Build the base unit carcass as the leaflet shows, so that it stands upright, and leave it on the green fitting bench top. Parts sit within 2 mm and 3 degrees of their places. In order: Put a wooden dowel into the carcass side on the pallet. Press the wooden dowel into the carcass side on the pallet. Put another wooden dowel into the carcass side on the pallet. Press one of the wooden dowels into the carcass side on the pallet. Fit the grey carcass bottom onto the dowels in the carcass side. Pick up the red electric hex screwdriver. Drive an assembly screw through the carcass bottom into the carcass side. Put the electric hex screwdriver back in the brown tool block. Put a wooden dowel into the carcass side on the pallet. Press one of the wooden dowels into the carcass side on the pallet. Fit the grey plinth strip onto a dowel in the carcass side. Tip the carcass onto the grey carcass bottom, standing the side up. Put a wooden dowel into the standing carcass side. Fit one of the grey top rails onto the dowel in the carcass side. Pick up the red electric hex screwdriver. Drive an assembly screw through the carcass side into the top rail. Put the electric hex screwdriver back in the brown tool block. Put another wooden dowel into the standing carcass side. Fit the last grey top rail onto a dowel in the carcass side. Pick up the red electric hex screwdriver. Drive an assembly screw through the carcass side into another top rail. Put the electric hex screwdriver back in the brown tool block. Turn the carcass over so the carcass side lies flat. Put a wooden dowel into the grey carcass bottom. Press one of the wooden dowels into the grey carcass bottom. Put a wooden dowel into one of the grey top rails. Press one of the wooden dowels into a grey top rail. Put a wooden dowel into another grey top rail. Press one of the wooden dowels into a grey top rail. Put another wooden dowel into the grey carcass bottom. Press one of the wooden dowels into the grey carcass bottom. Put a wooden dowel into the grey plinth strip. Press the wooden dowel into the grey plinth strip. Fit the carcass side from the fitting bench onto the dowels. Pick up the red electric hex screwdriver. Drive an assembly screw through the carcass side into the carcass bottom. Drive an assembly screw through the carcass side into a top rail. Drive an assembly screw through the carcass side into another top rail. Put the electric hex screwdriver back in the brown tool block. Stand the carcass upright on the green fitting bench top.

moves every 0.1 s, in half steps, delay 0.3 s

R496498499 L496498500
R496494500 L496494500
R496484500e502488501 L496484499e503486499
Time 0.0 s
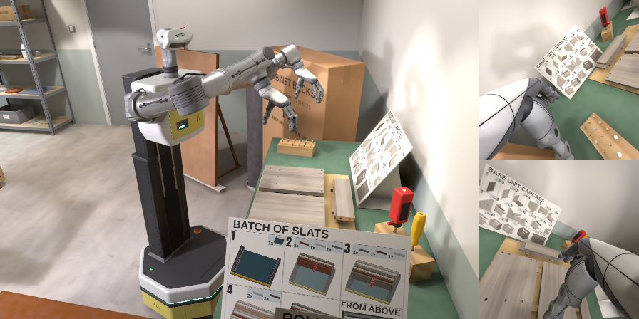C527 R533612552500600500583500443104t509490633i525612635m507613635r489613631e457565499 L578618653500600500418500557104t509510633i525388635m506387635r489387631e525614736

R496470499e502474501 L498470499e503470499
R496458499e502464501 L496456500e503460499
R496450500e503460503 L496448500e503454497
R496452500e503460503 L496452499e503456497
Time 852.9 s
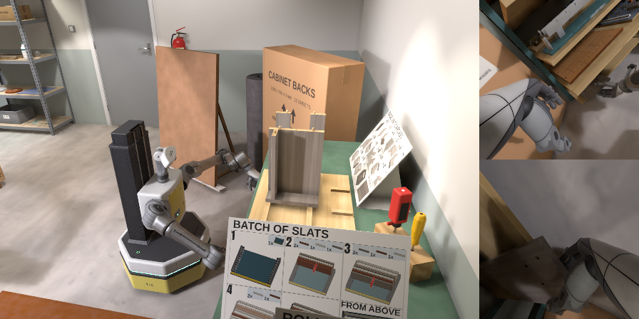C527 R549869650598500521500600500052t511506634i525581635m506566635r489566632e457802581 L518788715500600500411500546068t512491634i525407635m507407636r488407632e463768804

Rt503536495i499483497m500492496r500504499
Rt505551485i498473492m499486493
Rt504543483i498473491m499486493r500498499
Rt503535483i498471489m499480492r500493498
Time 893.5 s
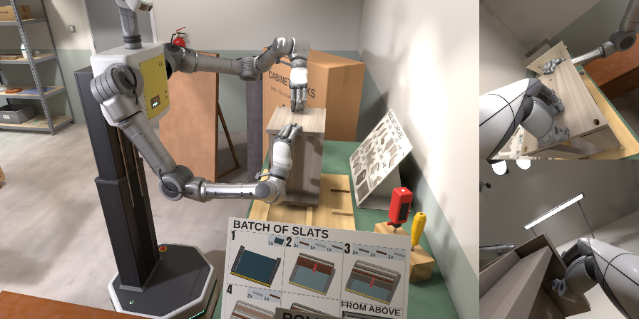C527 R543608526558468575480405475010t517538633i525564636m509564635r489565632e437647509 L551602576500600500507500600032t515474634i525426635m507425635r489425632e508583666

R496534500t501541477r501486493 L498544499
R496534499t506544472i495468484m497481491r500491497 L497546501
R496532500t506543473 Lt500498500
Rt506542473r499490496 Li500498501
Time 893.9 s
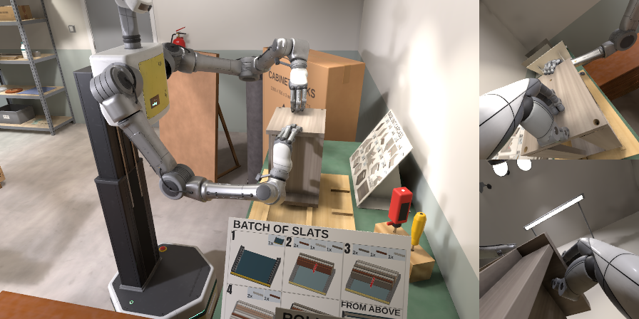C527 R543610526558467575479406475009t517541632i526566636m509567636r489568632e439646510 L551603576501600500507500600033t514474634i525426635m507425635r489425632e508584666

Rt506541473r500488496 Lt500497500
Rt506541474 Li501497501
Rt506541474r500488496
Rt506540474
Rt506540474 Li500499501
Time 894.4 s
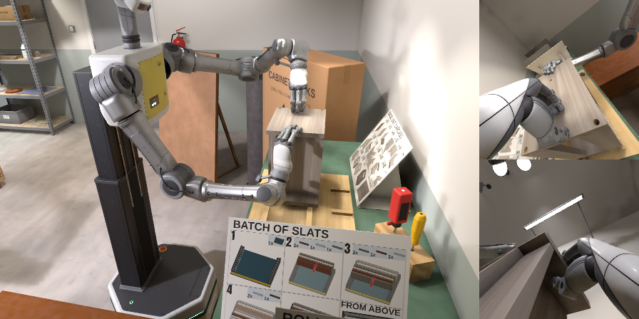C527 R543610527558467575479406474009t518544632i526569637m508569637r488571633e439646510 L551603576501600500507500600033t515474634i525426635m507425635r489425632e508584666

Rt506540474 Lt500494499i500502500m500502500
R496528499t506540474 L497544501t501489498i499505499m500503499
R497534497t506540474 L497548501t501487497i499506499m500503499
R499538497t506540474 L497550501t501486497
R499540497t506540474 L500550500t501485497i500508499m500501500
R500540496t505539474 L502550501t500488498m500501500
Rt505538475 Lt500493499m500501500
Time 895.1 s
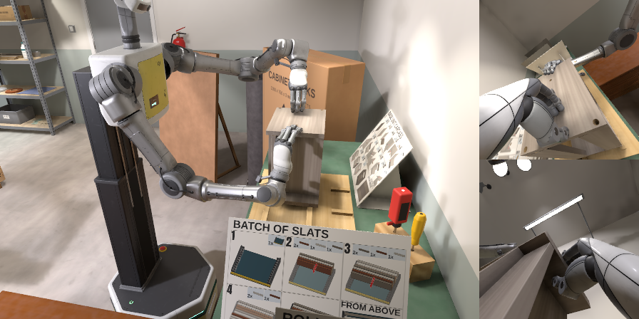C527 R543611527558467575479406475009t518545631i526570637m508570637r488572633e440646510 L550603576501600499507501600027t515470633i524427634m507428634r489425632e508585666

R500538496t505538475r500487495 L502548507t499500501i501503501m500499501
Rt505538475 Lt498504502i501501501m500498501
Rt505537475 Lt498507502i501500501m500498501
Rt505537475r500487496 Lt498508502i501499501m500497501
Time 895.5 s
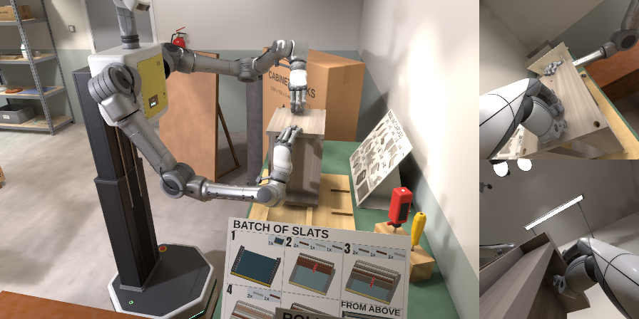C527 R543611527558467575479405475009t518547631i526572637m508572637r488573633e440646510 L550604575501600497507503600014t517460631i524429633m507430634r489425632e508586666

R500536496504500501500t505537475 Lt498510503
Rt505537475 Li501498502
Rt505536477i494465485m497479491r500489496 Lt498511503
R499526497499500502500t502519491i497481495m498488496r500494498 L502530505m500497502
R497508497t500499500i500499500m501500500r500499500 L502502505t498512503i501497502
R494492498i500501500m501500500r500501500 L500480504
R494482500m501500500 L499462504
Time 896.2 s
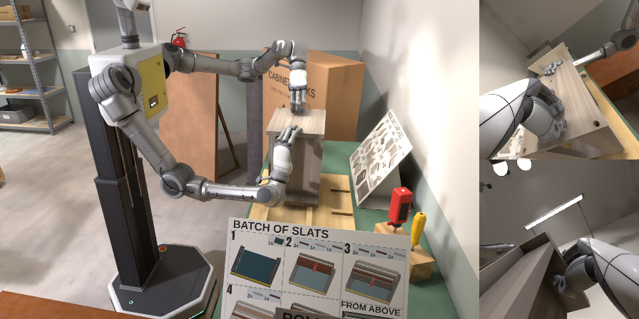C527 R543612527558468575480405475009t518547631i527572637m507572638r489574633e439646509 L550604575501600497507503600015t517460631i524429633m507429634r489425632e508585666

R491478501t500501500i500501500m500501500r500501500 L493462502t499503501i500499500m500499500
Rt500502499i500502500m500502500r500502500 L489480500m500499500
Rt500502498i500504499m500505499r500505500
Rt499496499i499504499m499505499r500506499
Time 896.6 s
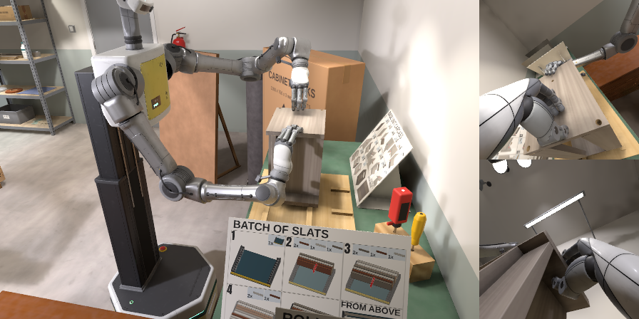C527 R544610526559469575481405476017t517540633i527573637m508573638r489575633e437648510 L552599576500600500507500600029t515471634i525426635m507426635r489425632e509581666

Rt499491499i499506499m499506498r500507499
R499498504t498487500i499506499m499506499r500507499
Rt498487500i499503499m499503499r500503499
Rt499494501m499500500r500500499
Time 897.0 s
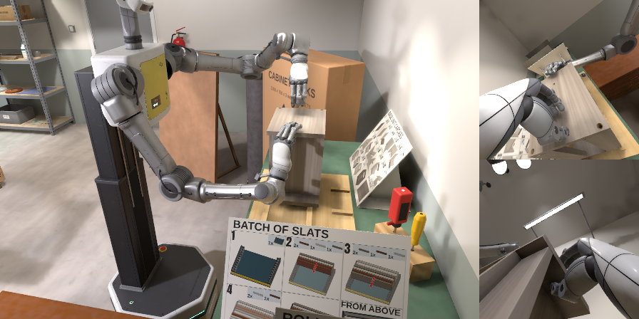C527 R543608526558468575480405475030t515531633i526577636m508578637r489580632e437648510 L551598576500600500507500600031t515473634i525426635m507426635r489425632e509581666

R496498499t500499501r500498500 L498498499t500501500i500499500m500499500
R483498483t500502501i500499500m500499500r500497500 L507494505500490500500t499504500i500496500m500496500r500496500
R468500462 L517490511500476500500t499508500i500492500m500492500r500493500
R456500447502498501500 L527488515500466500500t498510500i500490500m500490500r500490500
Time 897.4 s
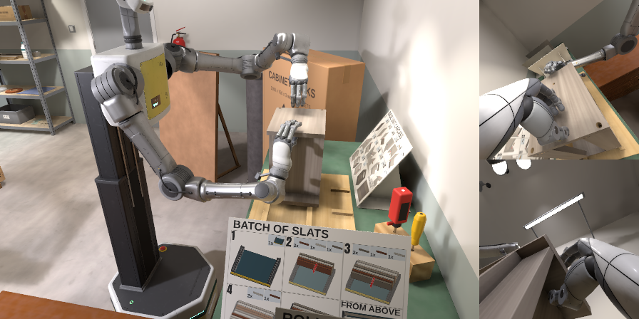C527 R543608526558468575480405475046t513519634i525581635m506581636r489584631e437648510 L551598576500600500507500600031t515473634i525426635m507426635r489425632e509581666

R454498441502496501500 L530488516500460500500t498511500i500489501m500489500r500489500
R463496447492488503500 L525490514501466498500t498511500i500489501m500489500r500489500
R476488456483478506500 L517494511501476498500i500493500
R489484468476470508500 L509496504
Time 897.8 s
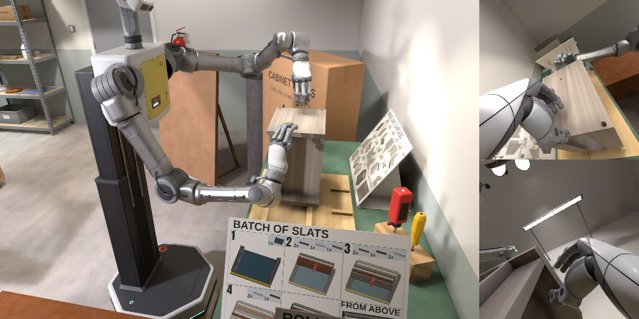C527 R536608518558468575481405474044t514521634i525580635m507581636r489581631e430650505 L556595579499600500488500599049t513482634i525416635m507416635r488416632e508580669

R495480479473466509500e541454434 L502498501500496500500
R500478483470466512500e545446438
R501476486467468513500e546438432 L497500503
R499476485465470514500
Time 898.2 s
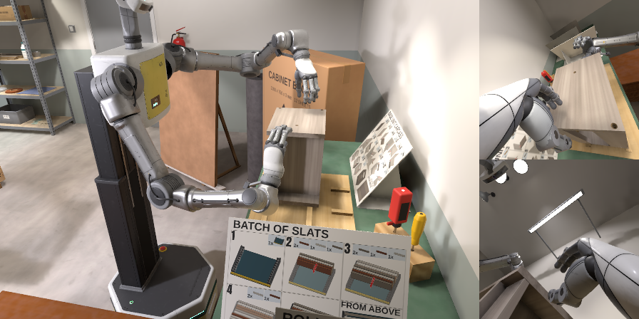C527 R531606509544482588490402486044t514521634i525580635m507581636r489581631e434643490 L560594580500600500473499596067t512491634i525408636m507407635r488407632e508579670

R499476485464472516500
R499474487463474518500
R500474489460478519500
R500474489460482521500
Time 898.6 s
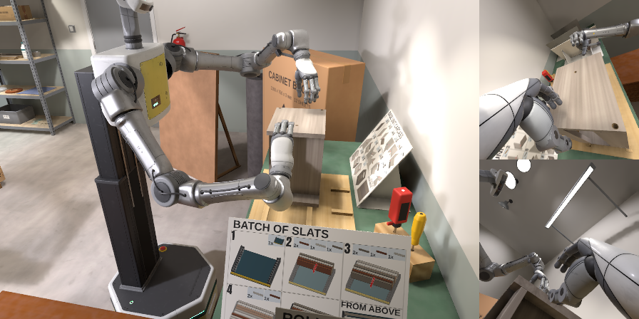C527 R531603506522509597501400509044t514521634i525580635m507581636r489581631e442630476 L560594580500600501472499596067t512491634i525408635m507407635r488407632e508579670

R498474489459486523500
R498474489459490523500e524426456
R497474490459494523500e519422456
R497472490459498523500e516426463
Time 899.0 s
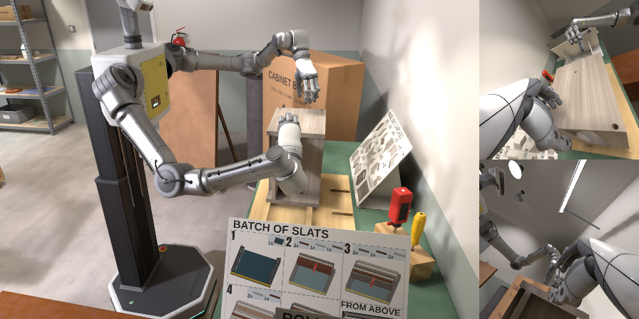C527 R531599503503539592512409539044t514521634i525580635m507581636r489581631e448615466 L560594580500600501472499596067t512491634i525408635m507407635r488407632e508579670

R497472490457500522500
R497476490457504522500
R497476490459510523500
R497476492460514521500
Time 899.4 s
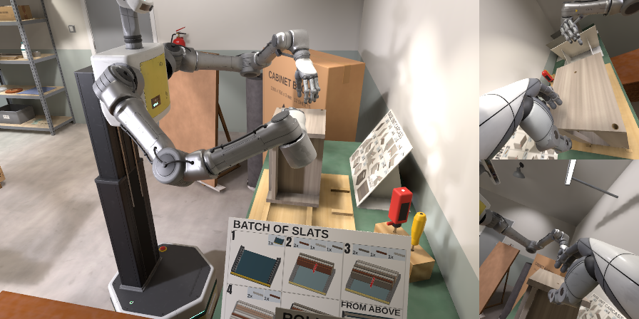C527 R530595499489565575525429566044t514521634i525580635m507581636r489581631e450600457 L560594580500600501472499596067t512491634i525408635m507407635r488407632e508579670

R497474492460516521500
R495476490460520519500
R495476490463524518500
R495476492464528516500
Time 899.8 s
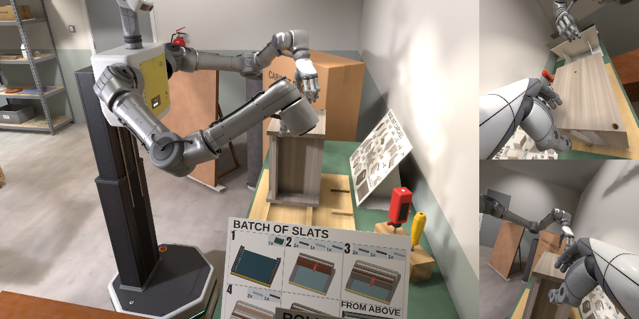C527 R530591496481583552541458581044t514521634i525580635m507581636r489581631e450588452 L560594580500600501472499596067t512491634i525408635m507407635r488407632e508579670

R495478492465530514500
R495478490468532511500
R495478490470536510500
R495480490473538509500
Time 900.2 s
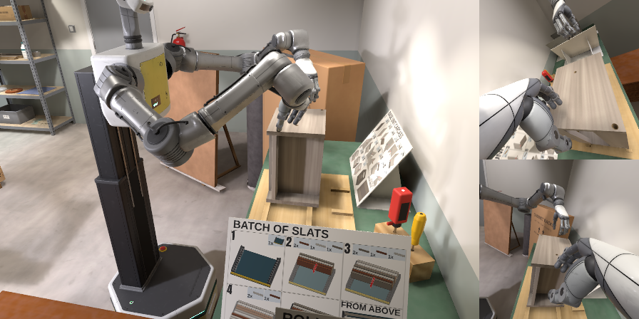C527 R529586493476592531560489579044t514521634i525580635m507581636r489581631e448577448 L560594580500600501472499596067t512491634i525408635m507407635r488407632e508579670

R495480490474538507500
R494480489475540503500
R494478487476542501500
R494478487478542500500
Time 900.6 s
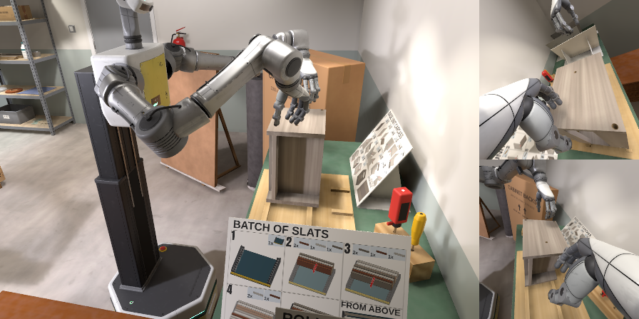C527 R529582489475595517580510559044t514521634i525580635m507581636r489581631e445570445 L560594580500600501472499596067t512491634i525408635m507407635r488407632e508579670

R494480489481542499500
R495482490484542496500
R495482490487540495500
R495484492489532496500
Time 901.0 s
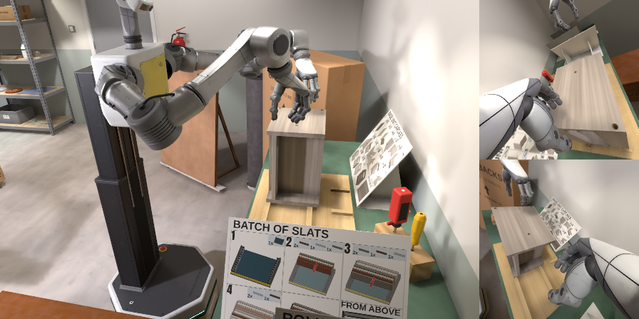C527 R528578485478597508594519528044t514521634i525580635m507581636r489581631e443564443 L560594580500600501472499596067t512491634i525408635m507407635r488407632e508579670

R496488494493522497500
R496494499496510499500
hold
hold
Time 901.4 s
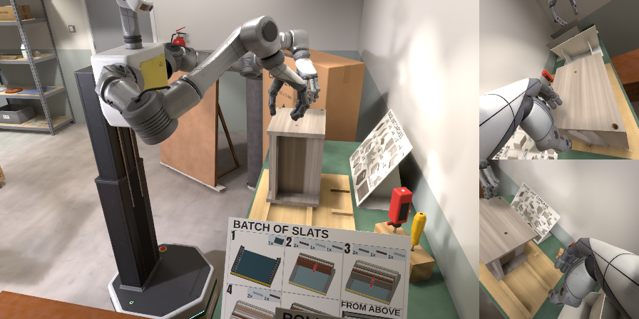C527 R528575483483598505599517500044t514521634i525580635m507581636r489581631e442561442 L560594580500600501472499596067t512491634i525408635m507407635r488407632e508579670

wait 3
R499500504 L499498504
hold
L499500504
R497498503
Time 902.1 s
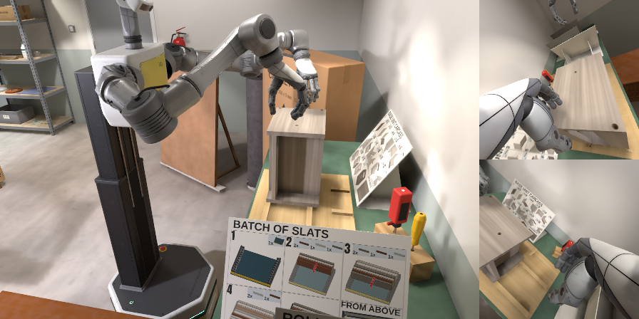C527 R528575483483599504599517497044t514521634i525580635m507581636r489581631e442561442 L560594580500600501472499596067t512491634i525408635m507407635r488407632e508579670

hold
B501500498
B504501490
B509503478
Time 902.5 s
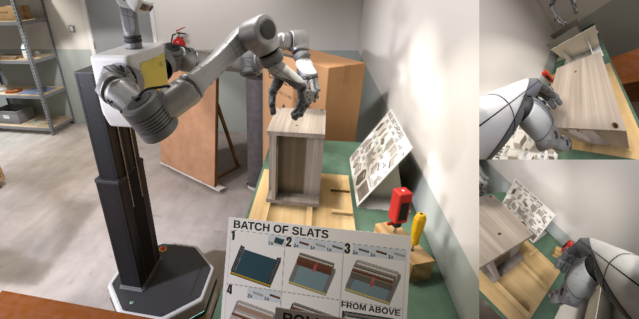C527 R528575483483599504599517497044t514521634i525580635m507581636r489581631e442561442 L560595581500600501472499596067t512491634i525408635m507407635r488407632e508579670

B515505466
B520506454
B524506444
L498498499 B527507436
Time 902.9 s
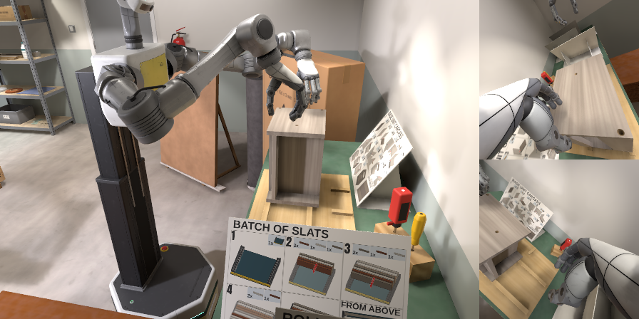C527 R525574477484599505598517492044t514521634i525580635m507581636r489581631e437561439 L562594573500600500477500597067t512491634i525408635m507407635r488407632e517579662

B529508430
B531508427
B532507426
B531507427
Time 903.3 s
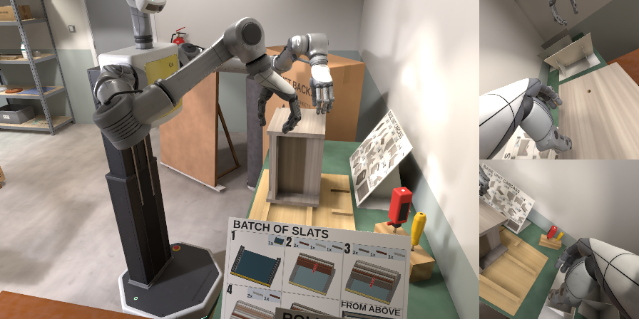C527 R516575453484598508595517475044t514521634i525580635m507581636r489581631e419561432 L568595541500600501495499600067t512491634i525408635m507407635r488407632e541579636

B529508431
B526507438
L496496505498500499500 B523506446
B519505455
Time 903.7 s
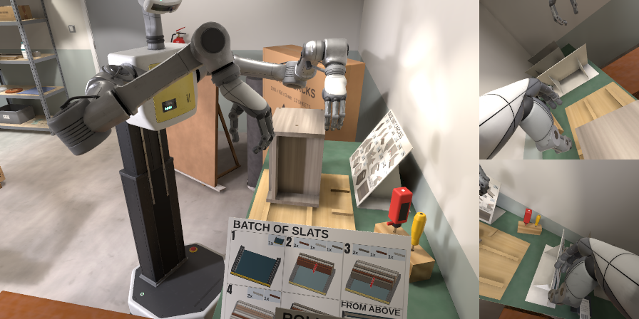C527 R496575427487599511587517454044t514521634i525580635m507581636r489581631e398561428 L567595501500600501517499599067t512491634i525408635m507407635r488407632e562579600

R498496506499502502500 B514504467
B508503480
hold
hold
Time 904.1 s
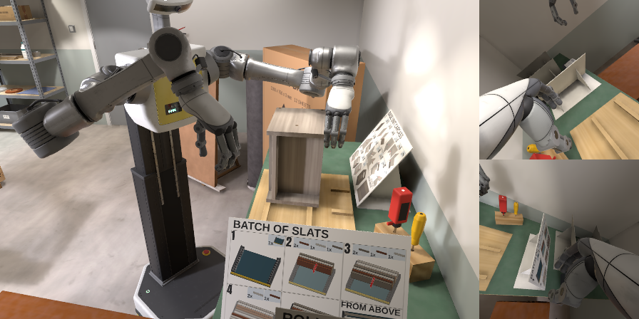C527 R479575412489598513579517441044t514521634i525580635m507581636r489581631e384561428 L561594473500600500532500595067t512491634i525408635m507407635r488407632e570579575

L499496508
hold
hold
hold
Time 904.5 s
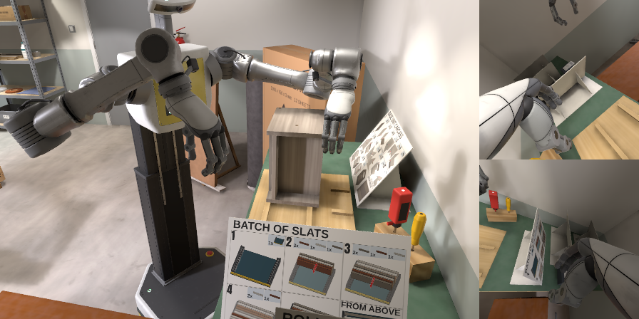C527 R477575410488598513577517439044t514521634i525580635m507581636r489581631e383560428 L560594470500600500534500594067t512491634i525408635m507407635r488407632e571579573

hold
L499498504
hold
hold
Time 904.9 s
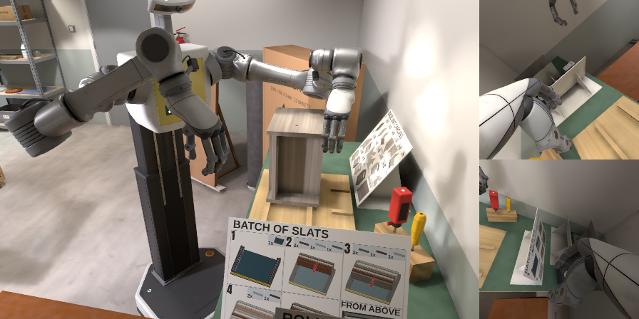C527 R477575410488598513577518439044t514521634i525580635m507581636r489581631e384560428 L560595470500600500534500594067t512491634i525408635m507407635r488407632e571579573

L513504501500486500500
L527510497500472500500
L536514495500462500500
L543516495498454499500
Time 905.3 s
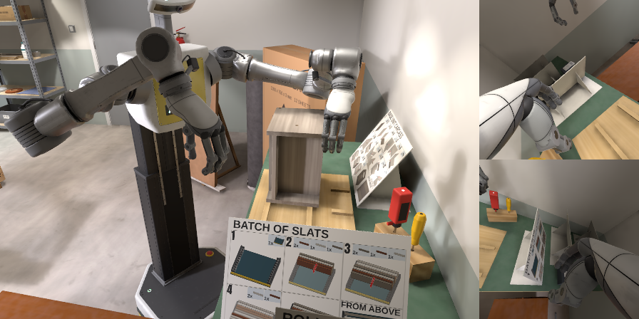C527 R477575410488598513577517439044t514521634i525580635m507581636r489581631e384560428 L560594470500600500533500594067t512491634i525408635m507407635r488407632e571580573

L545516494498450499500
L545518494499450497500
L545518494501450498500
L543518493500450500500
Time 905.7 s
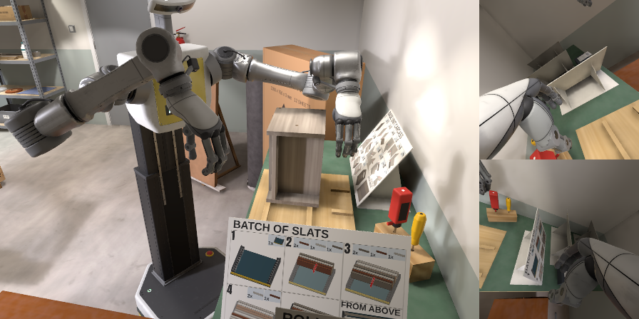C527 R477575410488598513577517439044t514521634i525580635m507581636r489581631e384560428 L569598468499600500502500600067t512491634i525408635m507407635r488407632e571582575

L543518493498452499500
L547518495499450497500
L547516495501450498500
L545516494501450498500
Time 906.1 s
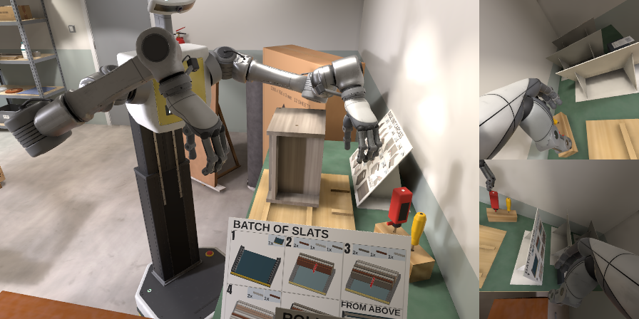C527 R477575410488598513577517439044t514521634i525580635m507581636r489581631e384560428 L579602466499600500465499594067t512491634i525408635m507407635r488407632e570584573

L546516492499450497500
L544518491499450497500
L545518494501450498500
L545518494501450498500
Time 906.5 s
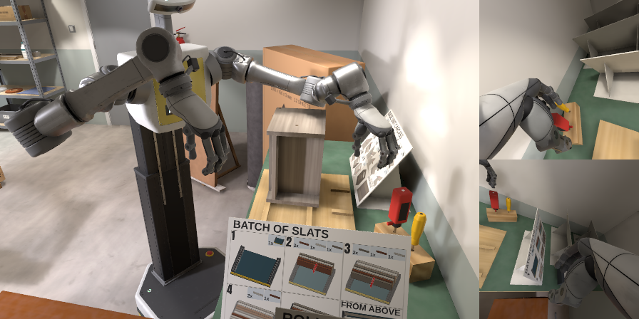C527 R477575410488598513577517439044t514521634i525580635m507581636r489581631e384560428 L590607465499600500433499574067t512491634i525408635m507407635r488407632e567586567

L545516494499450497500
L545518494501450498500
L545518494501450498500
L543518493501452498500
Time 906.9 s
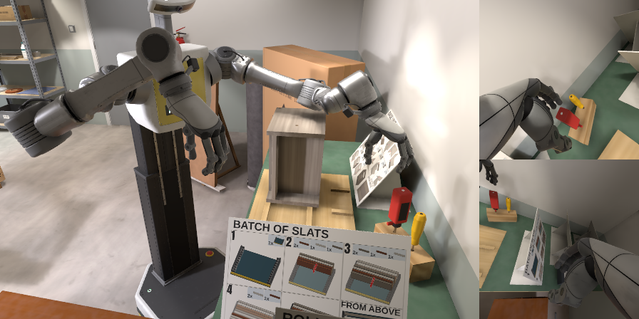C527 R477575410488598513577517439044t514521634i525580635m507581636r489581631e384560428 L600611462499600500410499543067t512491634i525408635m507407635r488407632e563586558

L541528494500454496500
L536538497500460496500
L521542502501476498500
L507538505501490498500
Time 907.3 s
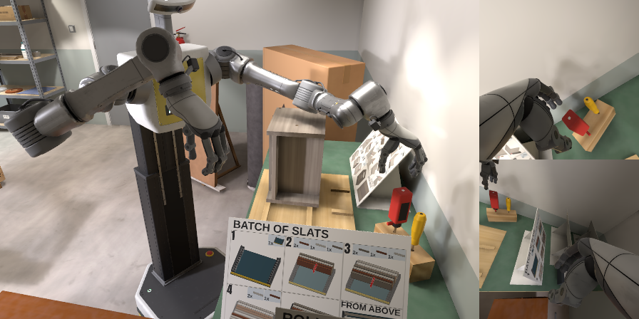C527 R477575410488598513577517439044t514521634i525580635m507581636r489581631e383560428 L610616460499600500400499508067t512491634i525408635m507407635r488407632e555583545

L500522506499498497500
L498506506
hold
hold
